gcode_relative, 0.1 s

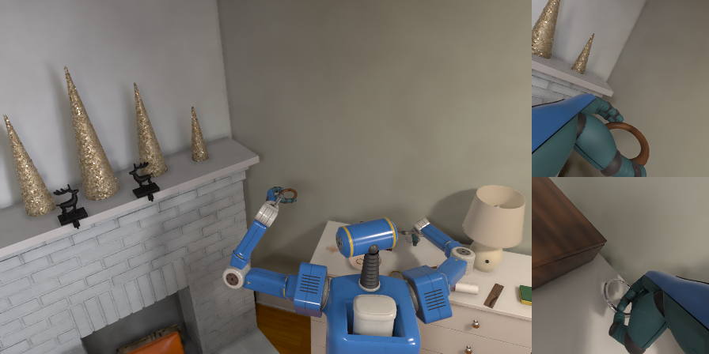R 740 -326 21, -1 0 -100, 99 -16 -1, 0, tips 17 38 105, 19 54 108, 6 44 63. L 401 331 550, 67 -67 -31, -73 -68 -10, 79, tips 15 1 124, 21 -89 126, 4 -98 125. Base. Camera -1153 184 1550, 86 13 -50, 11 -99 -6

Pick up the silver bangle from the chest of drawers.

T1 G91 G1 X-5.6 Y3.4 Z21.0
T2 G91 G1 X0.0 Y0.0 Z0.0 A0.0 B0.0 C0.0 S64.2
